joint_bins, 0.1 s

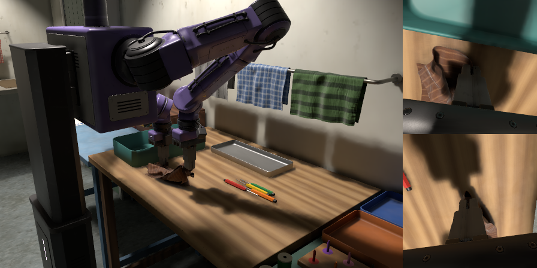R joints 114 25 41 139 -91 -57 37, 267 -110 91, 0 0 -100, -100 1 0, 3. L joints 50 43 88 126 -99 -101 26, 297 95 29, 0 0 -100, 100 -1 0, 3. Torso joints 823. Base. Camera -330 -939 536, 58 75 -32, 79 -62 -1

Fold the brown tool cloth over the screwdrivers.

129 131 125 129 126 129 126 10 129 129 129 132 131 125 130 9 128 128 128 128
